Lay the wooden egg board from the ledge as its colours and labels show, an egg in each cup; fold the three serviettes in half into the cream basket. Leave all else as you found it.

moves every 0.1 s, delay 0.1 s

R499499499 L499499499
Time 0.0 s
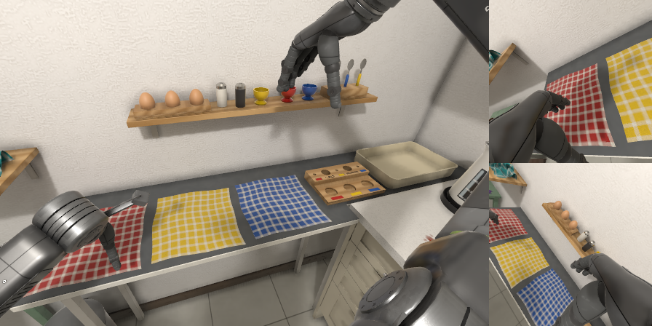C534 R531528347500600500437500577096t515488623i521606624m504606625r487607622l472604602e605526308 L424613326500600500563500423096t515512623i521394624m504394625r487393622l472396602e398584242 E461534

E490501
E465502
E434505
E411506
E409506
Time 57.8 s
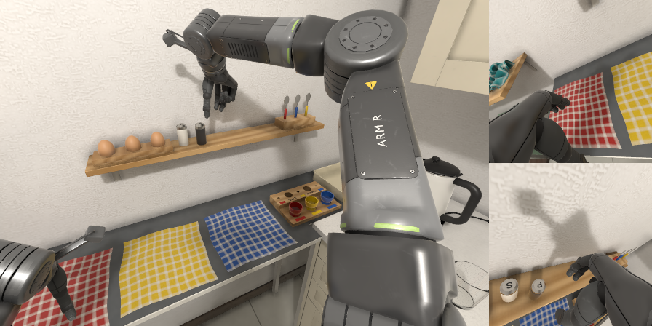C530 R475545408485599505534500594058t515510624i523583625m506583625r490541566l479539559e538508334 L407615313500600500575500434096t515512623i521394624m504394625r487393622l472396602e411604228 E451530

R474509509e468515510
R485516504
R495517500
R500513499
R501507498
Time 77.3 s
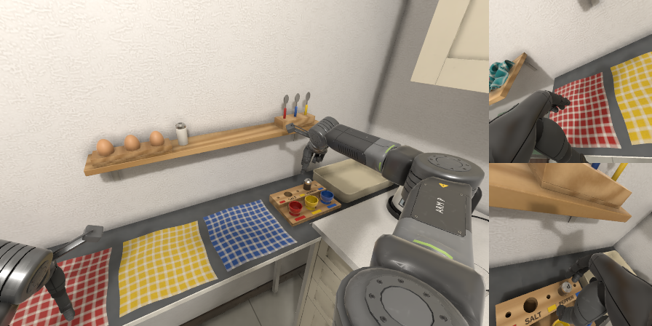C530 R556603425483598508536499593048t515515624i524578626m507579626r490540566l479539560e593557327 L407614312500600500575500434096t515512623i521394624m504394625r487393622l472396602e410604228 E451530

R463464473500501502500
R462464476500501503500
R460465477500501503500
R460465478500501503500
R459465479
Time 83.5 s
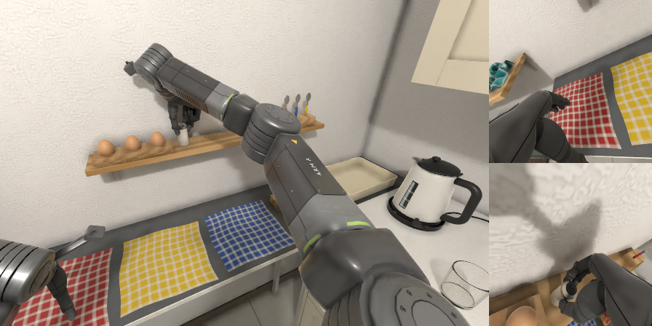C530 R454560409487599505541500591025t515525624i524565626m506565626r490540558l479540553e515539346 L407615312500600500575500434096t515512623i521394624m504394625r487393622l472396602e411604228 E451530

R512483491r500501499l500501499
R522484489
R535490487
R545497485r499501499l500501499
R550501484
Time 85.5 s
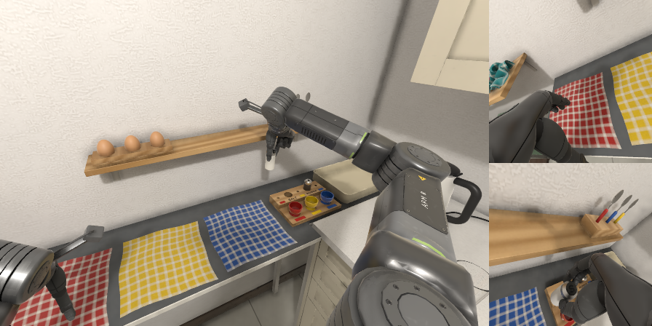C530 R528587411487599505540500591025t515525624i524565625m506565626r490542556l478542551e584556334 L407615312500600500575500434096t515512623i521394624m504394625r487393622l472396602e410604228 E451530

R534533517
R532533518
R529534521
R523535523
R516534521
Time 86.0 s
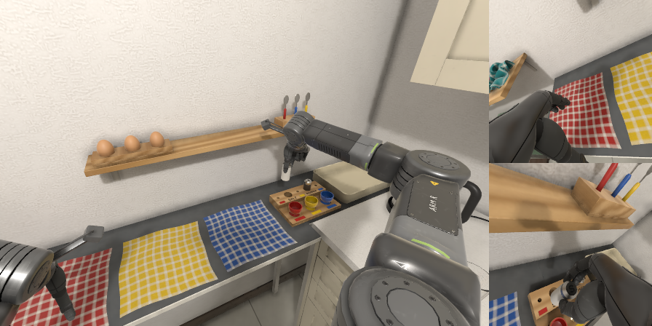C530 R544605422487599505541500591025t515525624i524565625m506565626r490542556l478542551e587557332 L407615312500600500575500434096t515512623i521394624m504394625r487393622l472396602e410604228 E451530

R509532515
R504529508
R501524502
R500518499
R500513498
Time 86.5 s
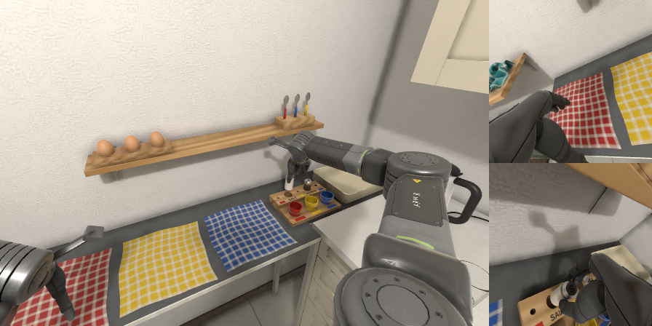C530 R548621428487599505540500591025t515525624i524565625m506565626r490542556l478542551e584559334 L407615312500600500575500434096t515512623i521394624m504394625r487393622l472396602e410604228 E451530

R500506498
hold
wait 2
R500500498
R500502498
R500504499
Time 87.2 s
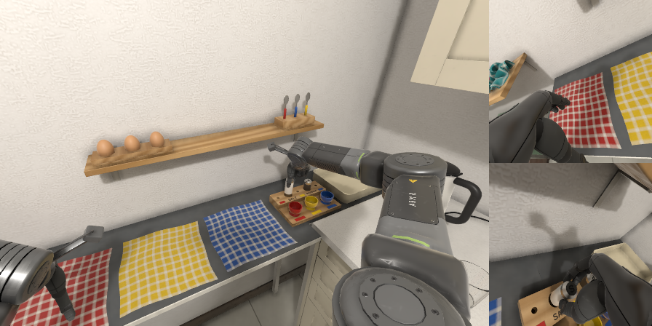C530 R548624428487599506541500591025t515525624i524565625m506565626r490542556l478542551e583559335 L407615312500600500575500434096t515512623i521394624m504394625r487393622l472396602e410604228 E451530

R499503499
R499503499
R500503498
R500503498
R500503498
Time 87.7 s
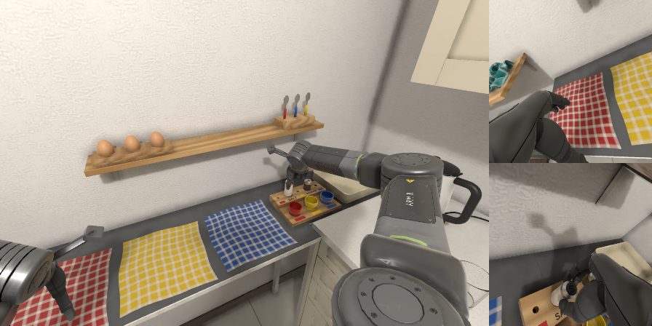C530 R548627428487599506541500591025t515525624i524565625m506565626r490542556l478542551e583559335 L407615312500600500575500434096t515512623i521394624m504394625r487393622l472396602e410604228 E451530

R500503499
R500504499
R500504499
R500503498
R500503498
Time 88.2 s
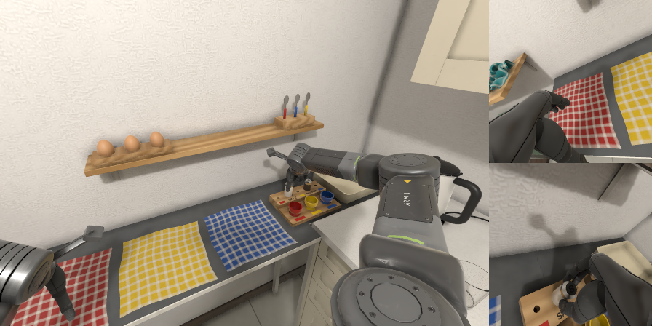C530 R548629428487599506541500591025t515525624i524565625m506565626r490542556l478542551e582560336 L407615312500600500575500434096t515512623i521394624m504394625r487393622l472396602e410604228 E451530

R500503498
R500503498
R500503498
R500503499
R500503499
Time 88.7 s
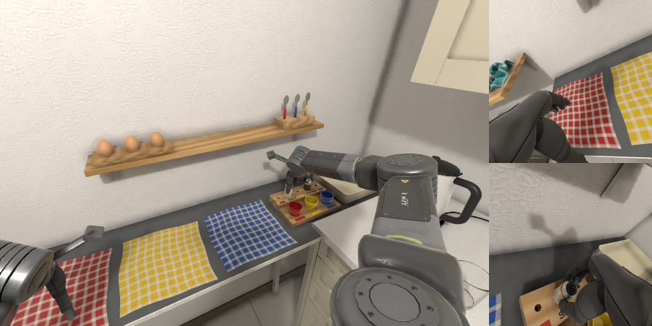C530 R548632428487599506541500591025t515525624i524565625m506565626r490542556l478542551e582560336 L407615312500600500575500434096t515512623i521394624m504394625r487393622l472396602e410604228 E451530

hold
hold
R500498498
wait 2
Rt500506499i499496499m500497499
Rt500499500i500499500m500499500
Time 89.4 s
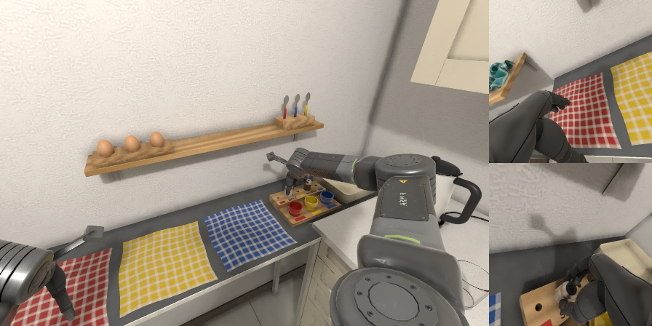C530 R548633428487599506541500591025t515525624i524565625m506565626r490542556l478542551e581560336 L407615312500600500575500434096t515512623i521394624m504394625r487393622l472396602e410604228 E451530

Ri500501500m500501500
Rt500499500i500502500m500502500
Rt500499500i500503500m500503500
Rt500498500i500503500m500503500
Rt500493500i500509500m500510500r500500503l501498502
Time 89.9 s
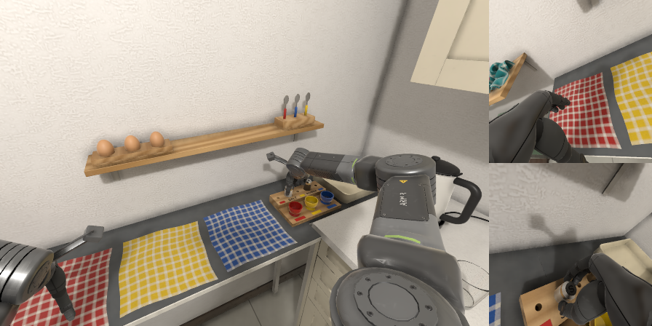C530 R548633428487599506541500591031t515522625i524568626m506568626r490542556l478542551e581560336 L407615312500600500575500434096t515512623i521394624m504394625r487393622l472396602e410604228 E451530

Rt500491500i500511500m500512500r500499504l500499503
Rt500494500r500498507l501498506
Rl500500504
Rr500500504l500500502
Rr500500502l500500502
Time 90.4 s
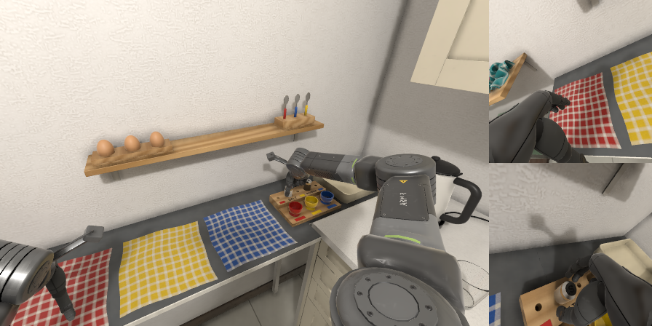C530 R548633428487599506541500591051t515514625i524579626m506580626r490540564l478540557e581560336 L407615312500600500575500434096t515512623i521394624m504394625r487393622l472396602e410604228 E451530

Rr500500502
hold
Rl501500501
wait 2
R500492498t500495500i499505500m500505500l500499501
R500483498
R500473498i500504500
R498466495
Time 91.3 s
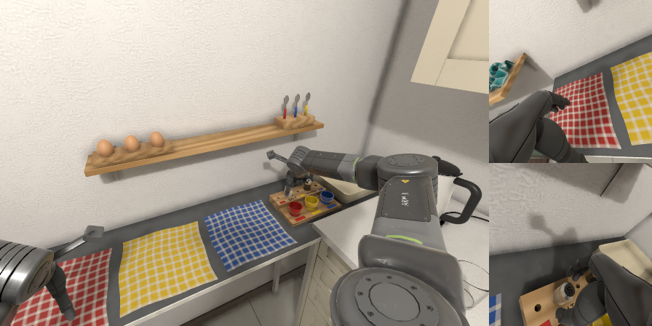C530 R548629428487599506541500591059t515510625i523584626m506584626r490540566l478539560e583560335 L407615312500600500575500434096t515512623i521394624m504394625r487393622l472396602e410604228 E451530

R492459488501500501500
R485456480501499502500
R481458474501499502500
R477460470501499503500
R474462469501499503500
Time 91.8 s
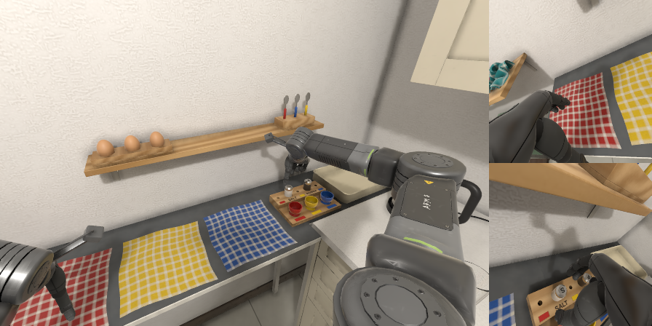C530 R541609420485599507540499592060t515509625i524584626m506585626r490540566l478539560e589557330 L407615312500600500575500434096t515512623i521394624m504394625r487393622l472396602e410604228 E451530

R472462470501498502500
R469464473500498502500
R466464475500498503500
R464466477500498503500
R462465478501497503500
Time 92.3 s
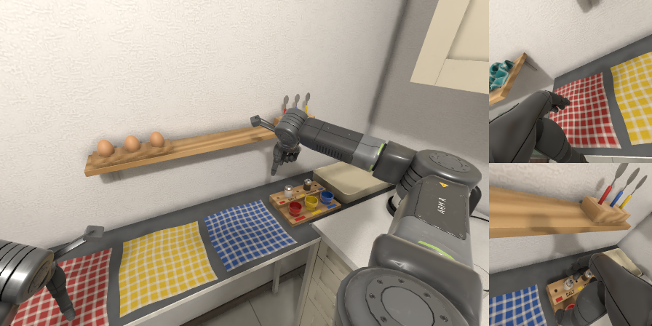C530 R526591406480598508537500593060t515509625i524584626m506585626r490540566l478539560e588556331 L407615312500600500575500434096t515512623i521394624m504394625r487393622l472396602e410604228 E451530

R461466479
R460466479500498502500e478495516 Le501500501
R460466480500498502500
R460464480501497502500
R460466479501497502500
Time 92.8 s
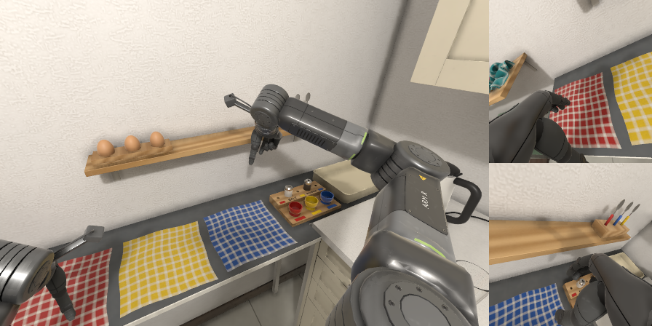C530 R506574396476597509534500594060t515509625i524584626m506585626r490540566l478539560e577553339 L407615313500600500575500434096t515512623i521394624m504394625r487393622l472396602e410604228 E451530

R461467479501498502500
R461467480500498502500
R461467481500498502500
R459469484501497502500
R456471487501497502500
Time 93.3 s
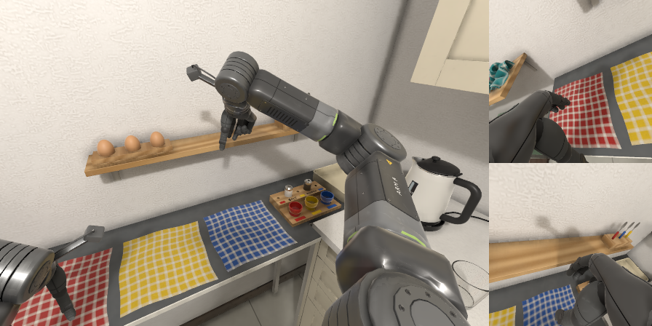C530 R486558387473596509530500595060t515509625i524584626m506585626r490540566l478539560e559547346 L407615313500600500575500434096t515512623i521394624m504394625r487393622l472396602e410604228 E451530

R452475494500498500500e456480507
R450479500500499498500e450481505
R449486508500499497500e448483502
R449492513500499497500e447488499
R450495518500499497500e447489495
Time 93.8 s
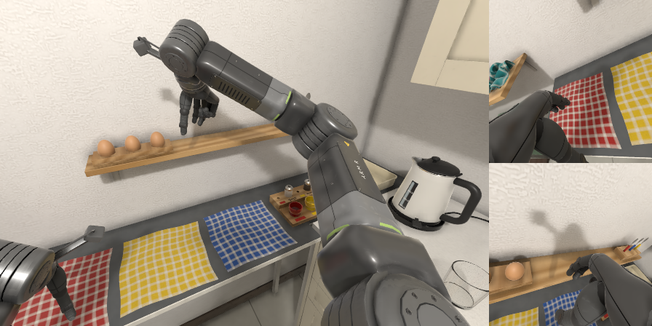C530 R462548388475596507527500596060t515509625i524584626m506585626r490540566l478539560e534538348 L407615313500600500575500434096t515512623i521394624m504394625r487393622l472396602e411605228 E451530

R452497520499498497500e446488491
R456499519500498497500
R462501517500499497500
R474508512
R485515508
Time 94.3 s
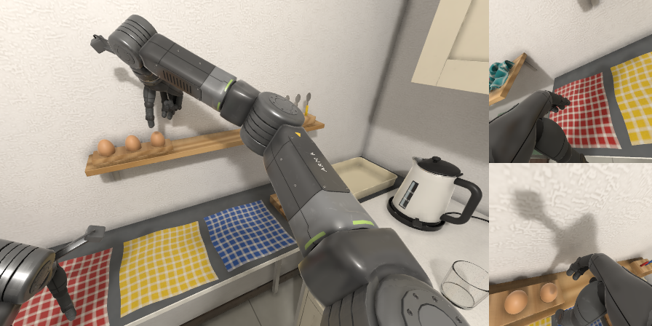C530 R440548397480598504525501597060t515509625i524584626m506585626r490540566l478539560e510534343 L407615312500600500575500434096t515512623i521394624m504394625r487393622l472396602e411604228 E451530

R494518504
R499514501
R501507499
hold
hold
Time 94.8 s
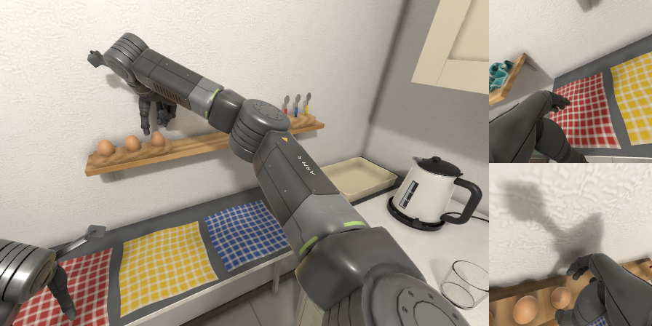C530 R437555399480598505525500597060t515509625i524584626m506585626r490540566l478539560e509537343 L407615312500600500575500434096t515512623i521394624m504394625r487393622l472396602e411604228 E451530

R499501497
R500505497
R501509497500499500500
R501511497
R500513497
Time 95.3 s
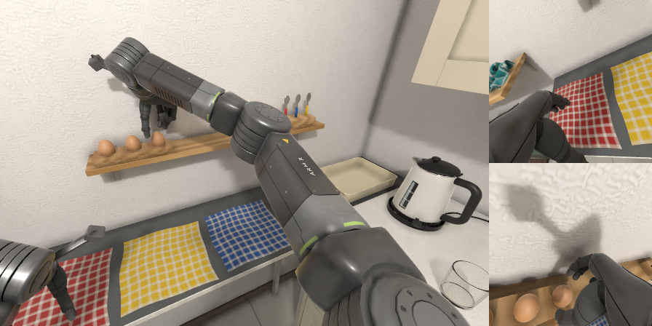C530 R437558398480598505524500597060t515509625i524584626m506585626r490540566l478539560e511539345 L407615313500600500575500434096t515512623i521394624m504394625r487393622l472396602e411604228 E451530

R500513498
R500510498
R500507498
R500503498
hold
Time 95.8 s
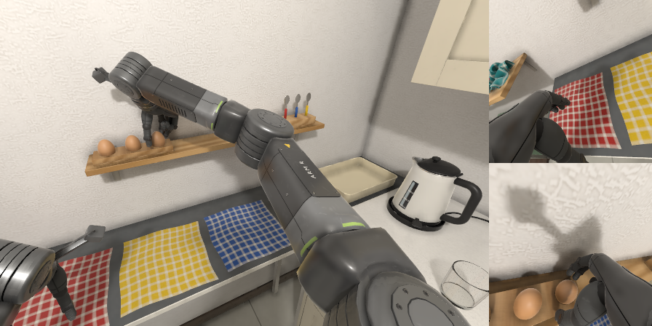C530 R437564398480598505524500597060t515509625i524584626m506585626r490540566l478539560e512542346 L407615312500600500575500434096t515512623i521394624m504394625r487393622l472396602e411604228 E451530

hold
Rt500503500i500498500m500497500
Rt500506500i500496500m500494500
Ri500496500
Rt500504500i500495500m500494500
Rt500504500i500495500m500494500
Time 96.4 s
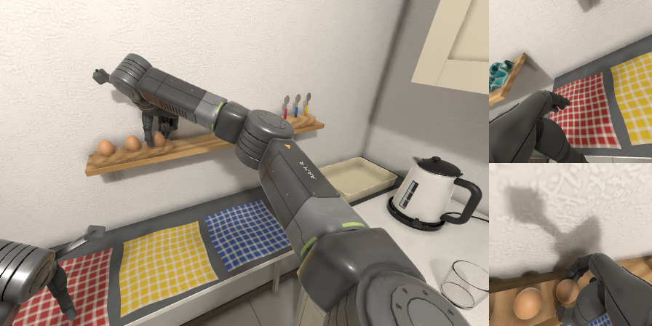C530 R437564398480598505524500597049t515515625i524580626m506578626r490540566l478539560e512542346 L407615312500600500575500434096t515512623i521394624m504394625r487393622l472396602e411604228 E451530

Rt500504500i500495500m500494500
Rt500504500i500494500m500494500
Rt500504500i500494500m500494500
Rt500504500i500494500m500499499
Rt500505500i500494500
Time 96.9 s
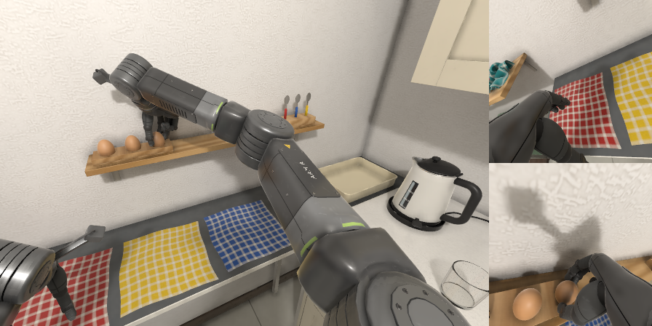C530 R437564398480598505524500597037t515520625i524571626m506572626r490540566l478539560e512542345 L407615312500600500575500434096t515512623i521394624m504394625r487393622l472396602e411604228 E451530

Rt500502500i500498500m500497499
Rt501505499i499497499m500493499r500500499l501501499
Rm500494499r500500497l501500497
Rl501500497
Rt500506499m500496499r500500497
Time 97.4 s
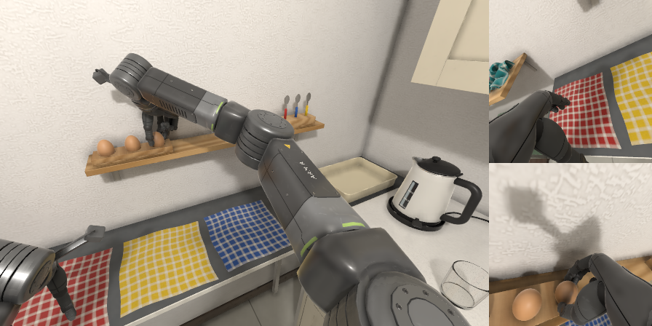C530 R437564398480598505524500597035t515520625i524570626m506571626r490540563l479539557e512542345 L407615312500600500575500434096t515512623i521394624m504394625r487393622l472396602e411604228 E451530

Rr500501497l500501498
hold
Ri500497499r500501498l500501498
R501497498r500501498
R501494498
R501489498t501507499l500500499e499492498
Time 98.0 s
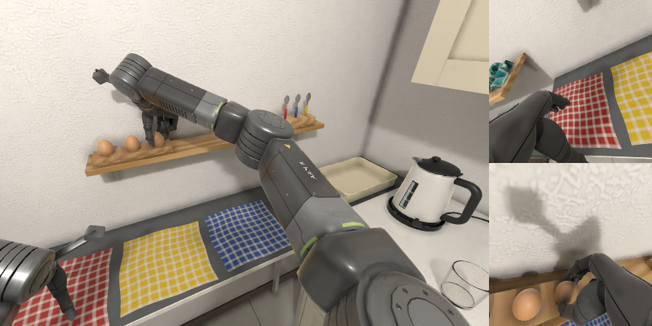C530 R437564398480598505524500597035t515520625i524570625m506571626r490541560l478540554e512542345 L407615312500600500575500434096t515512623i521394624m504394625r487393622l472396602e411604228 E451530

R502485497
R503482496r500501499
R503482495t500507499
R502485496
R501492497l501501499
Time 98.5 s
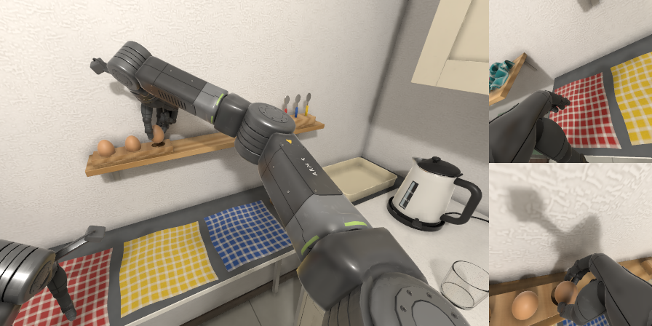C530 R438557397480598505524500597035t515520625i524570625m506571626r490542559l478540553e512538345 L407615312500600500575500434096t515512623i521394624m504394625r487393622l472396602e411605228 E451530

Rt500508499i499497500r500500499
hold
hold
R505499496
R511500494
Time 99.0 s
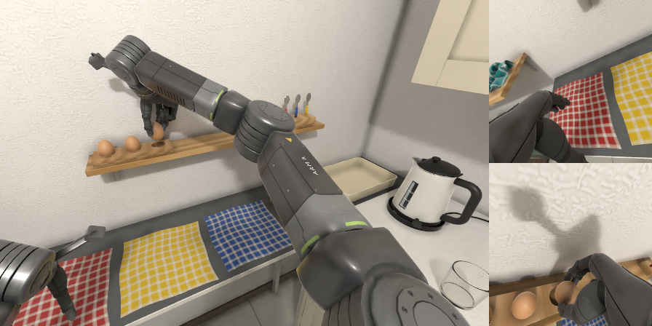C530 R438556397480598505524500597035t515520625i523570626m506571626r490542558l479541553e512538345 L407615312500600500575500434096t515512623i521394624m504394625r487393622l472396602e411605228 E451530

R518501492
R523501490
R529502488
R534503485
R541504483e542507506
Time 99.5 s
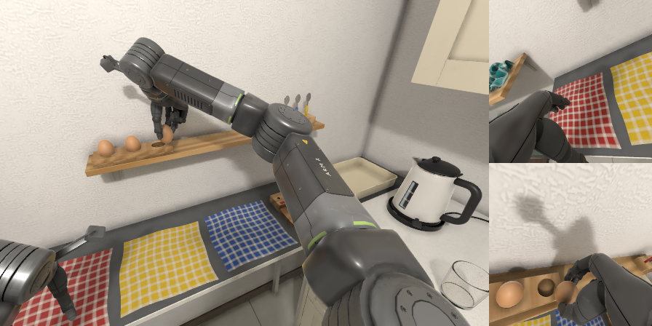C530 R449557393480598505524500597035t515520625i523570626m506571626r490542558l479541553e526541348 L407615312500600500575500434096t515512623i521394624m504394625r487393622l472396602e411605228 E451530

R545504482e547506503
R548506483
R549508485
R549509490
R549511494
